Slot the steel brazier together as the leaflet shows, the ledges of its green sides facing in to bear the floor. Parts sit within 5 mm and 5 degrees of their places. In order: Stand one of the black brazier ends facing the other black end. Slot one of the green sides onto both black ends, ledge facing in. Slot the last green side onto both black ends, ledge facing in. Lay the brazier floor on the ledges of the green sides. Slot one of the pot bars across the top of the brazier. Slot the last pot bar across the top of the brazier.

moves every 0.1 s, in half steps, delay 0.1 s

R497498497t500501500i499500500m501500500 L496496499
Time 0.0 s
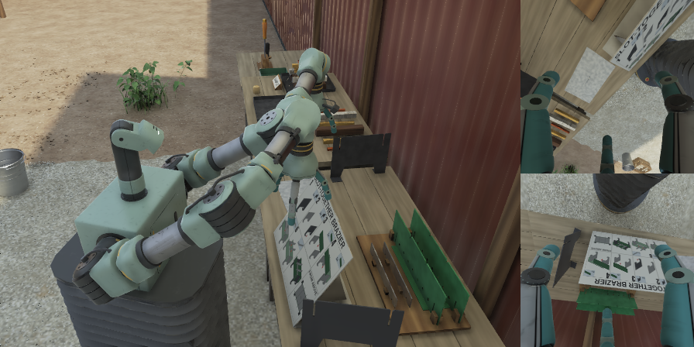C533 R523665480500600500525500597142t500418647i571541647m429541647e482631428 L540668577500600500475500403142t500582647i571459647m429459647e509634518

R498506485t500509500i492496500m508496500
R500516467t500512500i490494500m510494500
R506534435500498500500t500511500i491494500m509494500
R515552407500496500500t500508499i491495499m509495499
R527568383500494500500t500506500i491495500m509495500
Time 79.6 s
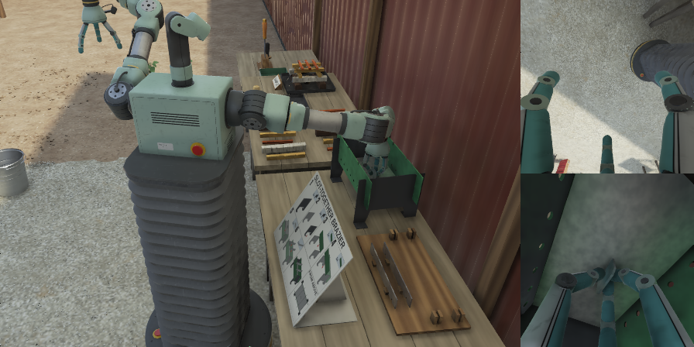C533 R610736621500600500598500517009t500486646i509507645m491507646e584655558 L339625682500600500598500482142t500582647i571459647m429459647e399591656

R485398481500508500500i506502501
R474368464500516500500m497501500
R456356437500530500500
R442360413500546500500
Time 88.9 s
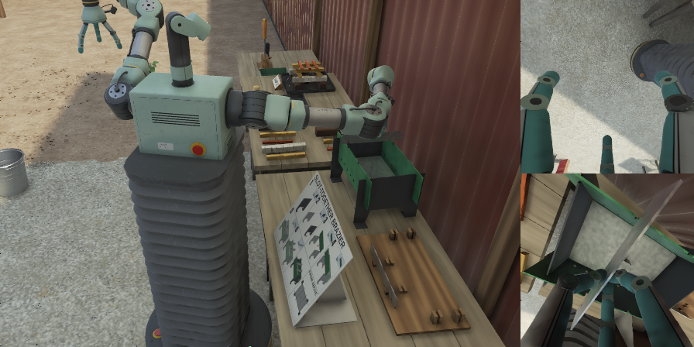C533 R607703635500600500517500401000t500491645i504504645m494504645e584654569 L339625682500600500598500482142t500582647i571459647m429459647e399591656

R496500498
R496502498501498498500
R496506498
R497510496
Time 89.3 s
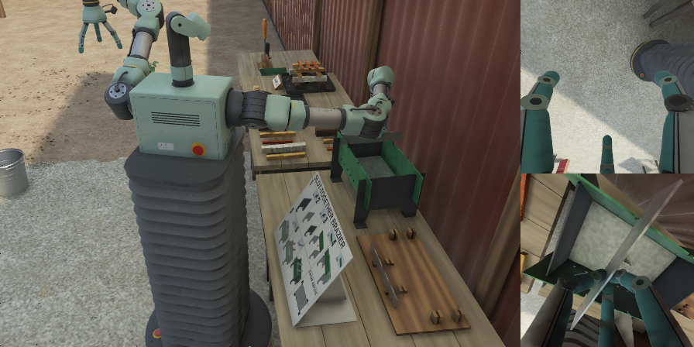C533 R607704635500600500517500401000t500491645i504504645m494504645e584654569 L339625682500600500598500482142t500582647i571459647m429459647e399591656

R497514496500498500500
R497518496
R497520496
R497522496
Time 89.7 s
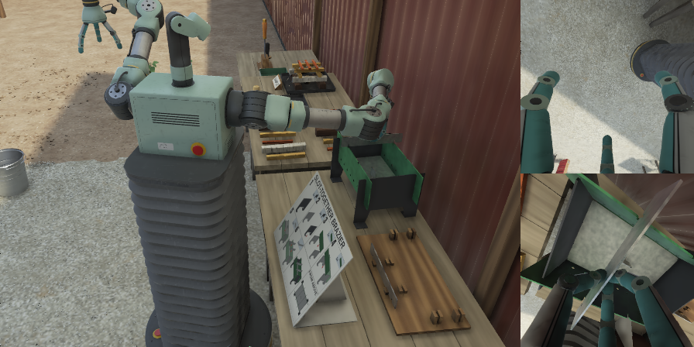C533 R607706635500600500518500402000t500491645i504504645m494504645e584655568 L339625682500600500598500482142t500582647i571459647m429459647e399591656

R497520496
R496520498
R495518497
R496516498
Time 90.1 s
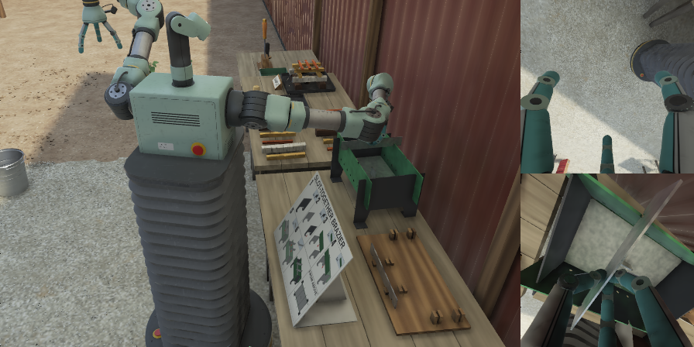C533 R607710635500600500518500402000t500491645i504504645m494504645e584657568 L339625682500600500598500482142t500582647i571459647m429459647e399591656

R497512496
hold
R499506497
hold
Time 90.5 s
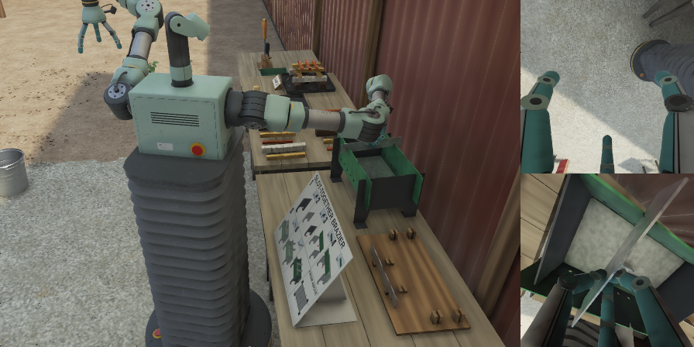C533 R607711635500600500518500402000t500491645i504504645m494504645e583657568 L339625682500600500598500482142t500582647i571459647m429459647e399591656

hold
R499502497
R498500499500498500500
R498498499
hold
R498500499500498500500
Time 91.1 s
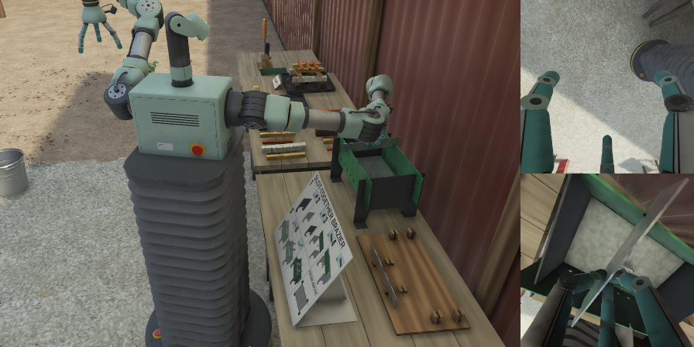C533 R607711635500600500519500402000t500491645i504504645m494504645e583657568 L339625682500600500598500482142t500582647i571459647m429459647e399591656

hold
R496504498
hold
hold
R498502499
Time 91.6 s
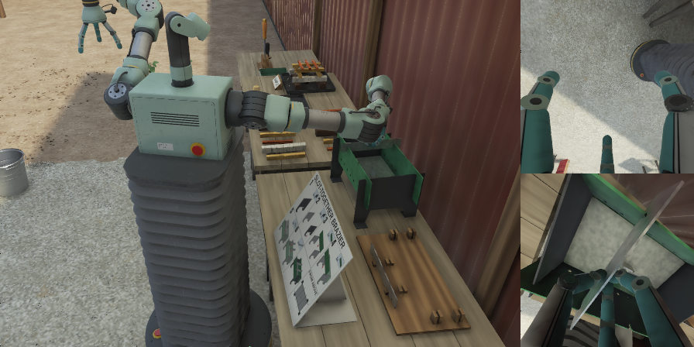C533 R607712635500600500519500402000t500491645i504504645m494504645e583657568 L339625682500600500598500482142t500582647i571459647m429459647e399591656

hold
hold
hold
hold
R497500496t500518489i477485481m522487482
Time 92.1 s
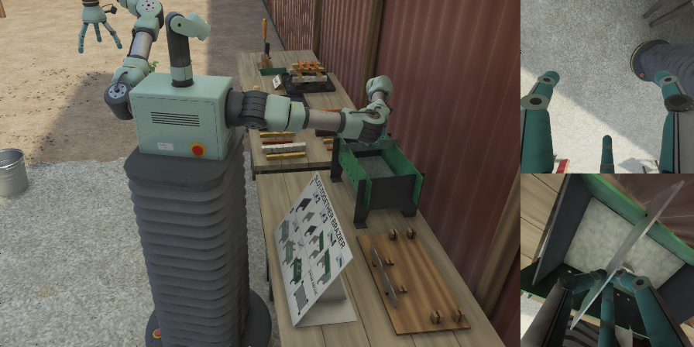C533 R607712635500600500519500402000t500491645i504504645m494504645e583658568 L339625682500600500598500482142t500582647i571459647m429459647e399591656

R498500495t500506497i491495495m508495495
Rt500499500i501500500m499500500
Rt500498500i502501500m498501500
R498502495t500497500i503501500m498501500
R498496495t500497499i503502499m497502499
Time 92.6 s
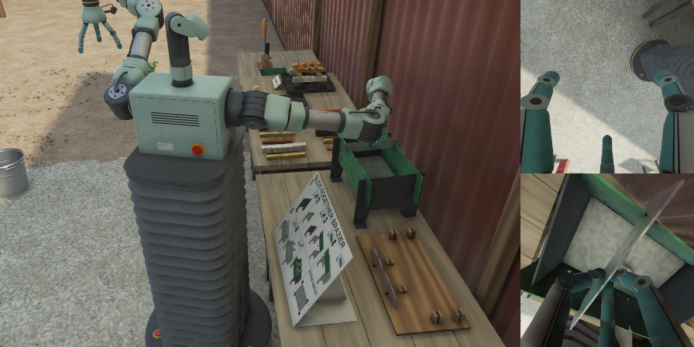C533 R607712635500600500520500402004t500488646i506506646m492505645e583658568 L339625682500600500598500482142t500582647i571459647m429459647e399591656

R497470494t500490500i511505500m492504500
R491442486500502500500t500490501i511505501m491504501
R479426453500512500500t500494501m493504502
R467428413500522500500t500499501
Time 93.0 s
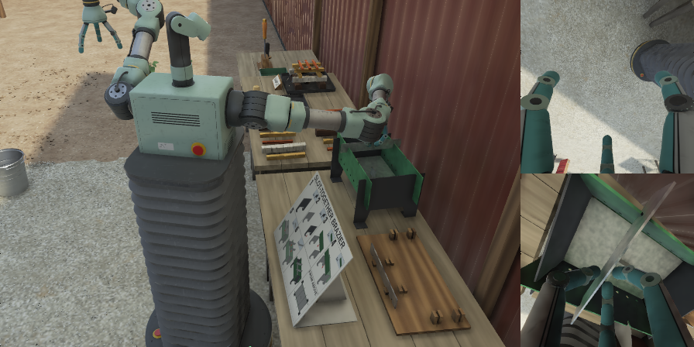C533 R607709634500600500519500402022t500479646i516510646m485509646e584656567 L339625682500600500598500482142t500582647i571459647m429459647e399591656

R456450377500532500500m498501501
R450472359500540500500i501500500e493326363
R445490347500548500500e475306376
R442500334501560503500e456322382
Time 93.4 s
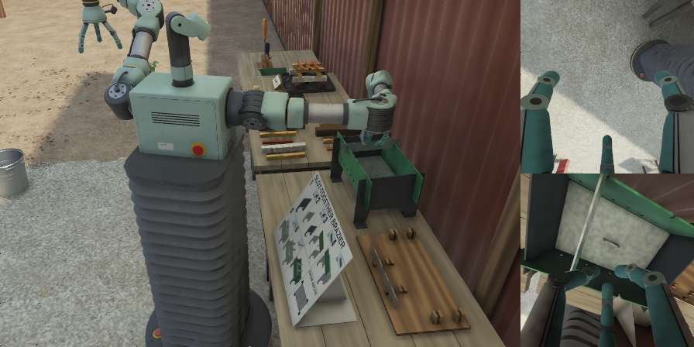C533 R602702617501600500504500400026t500479647i518511647m482510647e585640551 L339625682500600500598500482142t500582647i571459647m429459647e399591656

R446506323501570503500e442352382
R451508314501578503500e433382379
R458510309501582503500
R466510306501586503500
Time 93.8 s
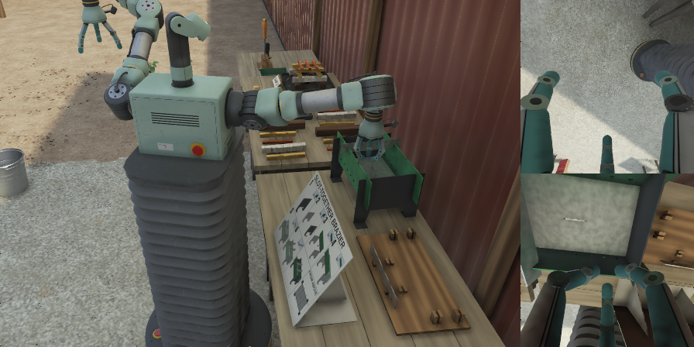C533 R594703592501600500471500404026t500479647i518511647m482510647e578615533 L339625682500600500598500482142t500582647i571459647m429459647e399591656

R472516307501586503500
R479526308501586503500
R484546315500582500500e434486407
R491566324500578500500e446510418
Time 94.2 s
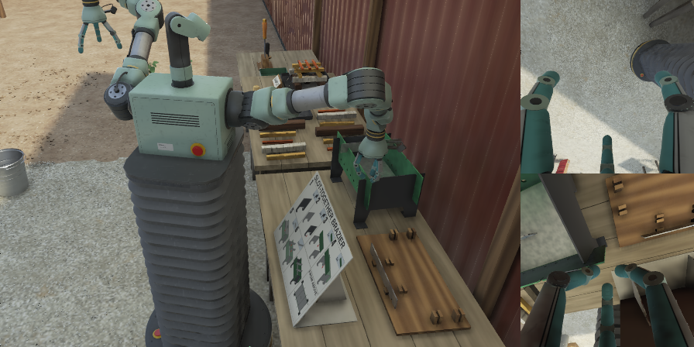C533 R591706564500600501433501426026t500479647i518511647m482510647e566604516 L339625682500600500598500482142t500582647i571459647m429459647e399591656

R495584333500572500500e462530430
R500596335499566502500e471544439
R505600335499562502500e477556445
R509602336497556501500e479566446
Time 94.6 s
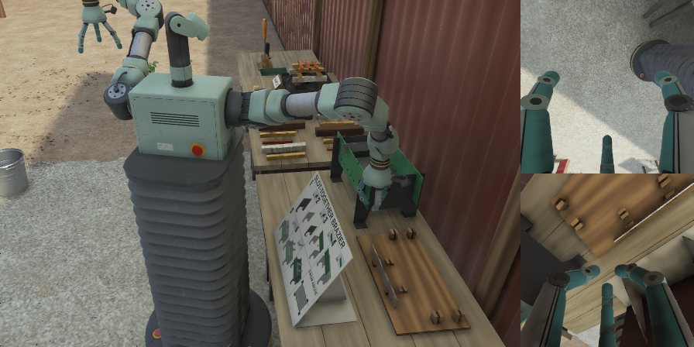C533 R590718540500600501410500455026t500479647i518511647m482510647e558607504 L339625682500600500598500482142t500582647i571459647m429459647e399591656

R514602340498550499500
R516602344498544499500
R516596366498536499500
R513588394498526499500
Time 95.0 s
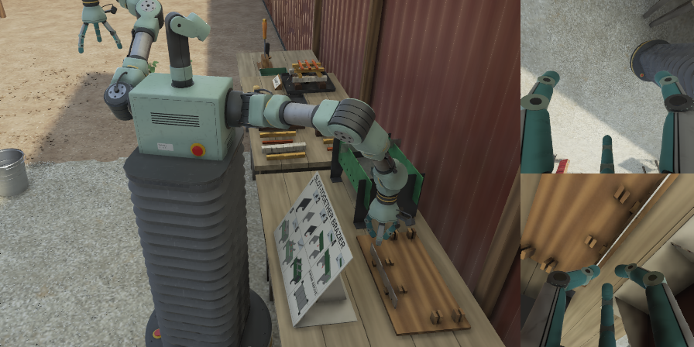C533 R593734516500600501402500480026t500479647i518511647m482510647e555617496 L339625682500600500598500482142t500582647i571459647m429459647e399591656

R509566430498516499500
R504542462
hold
hold
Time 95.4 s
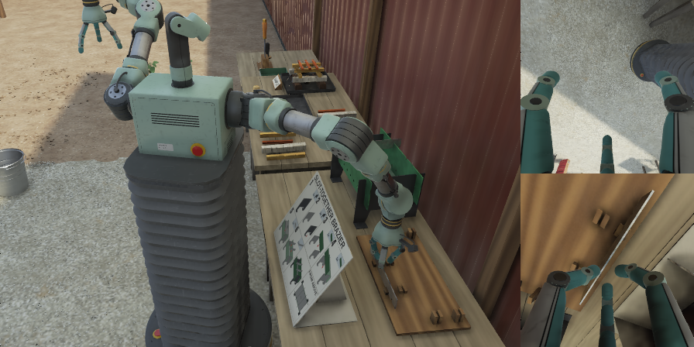C533 R594744505500600500401500489026t500479647i518511647m482510647e554628492 L339625682500600500598500482142t500582647i571459647m429459647e399591657

hold
hold
hold
R499508497
R498520499t500501500i499499500m501499500
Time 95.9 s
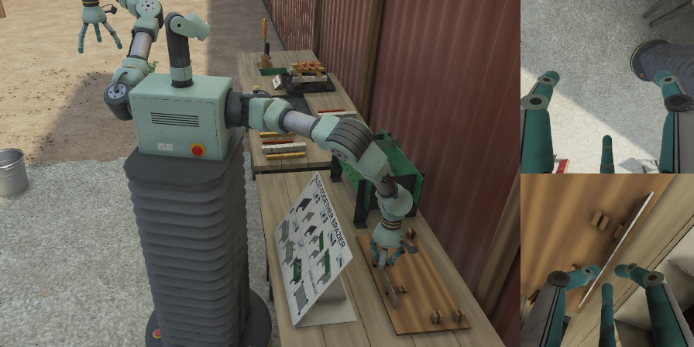C533 R594744505500600500401500490026t500479647i518511647m482510647e554629492 L339625682500600500598500482142t500582647i571459647m429459647e399591657

R498534499
R498542499t500504500i496498500m504498500e504540500
R501544498t500505500i495497500m504498500e506546501
R501542498t500506498i493496497m507496497e507542504
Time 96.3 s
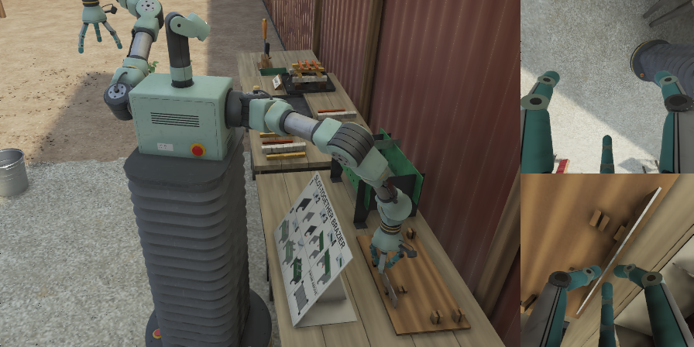C533 R595749505500600500401500490021t500482647i516510647m484509647e555632493 L339625682500600500598500482142t500582647i571459647m429459647e399591656

R503534499t500503500i497498500m503498500
R501524498t500504500i496498500m504498500
Rt500503501i498499501
R500504500t500504500i496498500m504498500
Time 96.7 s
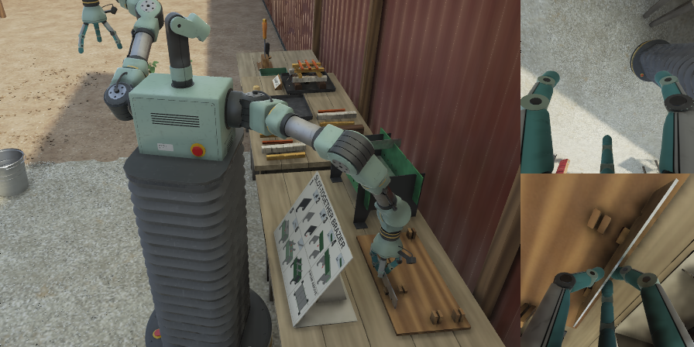C533 R595755505500600500401500490010t500487646i511507646m489507646e556638493 L339625682500600500598500482142t500582647i571459647m429459647e399592656

Rt500504500i496498500m504498500
R498500499t500501500i496497500m504497500
Rt500499500i501500500m504497500
Rt500502499i498498499m504497499
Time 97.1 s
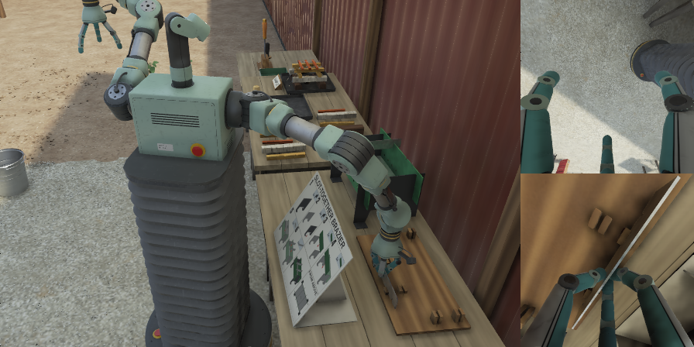C533 R595755505500600500401500490004t500489647i508505647m492505647e557639493 L339625682500600500598500482142t500582647i571459647m429459647e399591656

Rt500513493i486491490m514491490
Rt500523487i474484480m524485479
Rt500527482i469481472m530481471
Ri470482473m529482472
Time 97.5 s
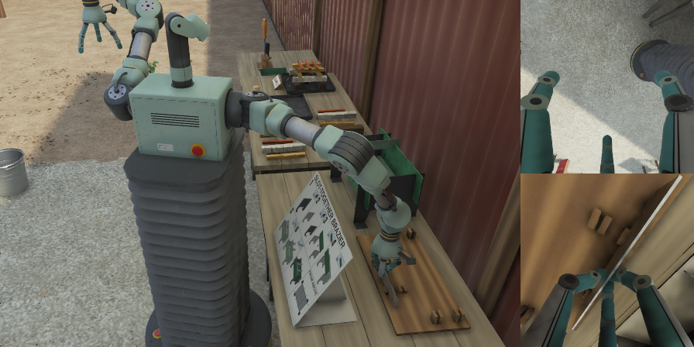C533 R595756505500600500401500490000t500491646i506504645m495504646e557639493 L339625682500600500598500482142t500582647i571459647m429459647e399591656

R498492499
R498472499
R498446504
R501412516500496500500
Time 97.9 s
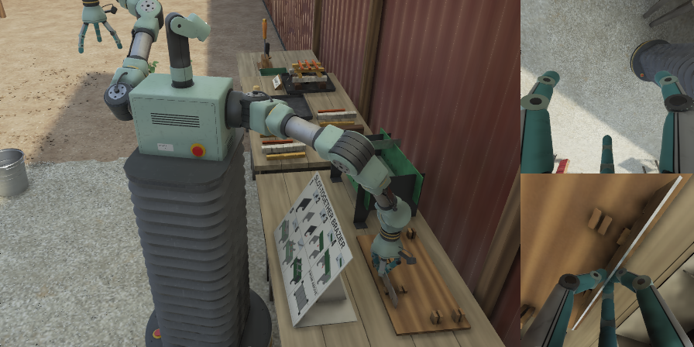C533 R595755505500600500401500490000t500491646i505504645m495504646e557638493 L339625682500600500598500482142t500582647i571459647m429459647e399591656

R504382536500490500500
R509368568500478500500e500398518
R514366598500466500500
R517370622500452500500
